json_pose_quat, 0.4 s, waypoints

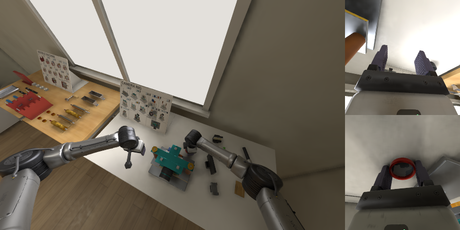R 531 -58 14, 0 0 -100, -97 -25 0, 57. L 430 249 129, 0 -1 -100, 1 100 -1, 66. Base. Camera 233 12 779, 59 9 -80, 16 -99 0
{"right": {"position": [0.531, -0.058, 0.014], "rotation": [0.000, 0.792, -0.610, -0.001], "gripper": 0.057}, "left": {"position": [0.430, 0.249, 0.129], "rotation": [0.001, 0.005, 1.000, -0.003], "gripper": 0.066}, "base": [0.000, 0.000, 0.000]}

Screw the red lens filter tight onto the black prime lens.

{"right": {"position": [0.531, -0.058, 0.079], "gripper": 0.047}}
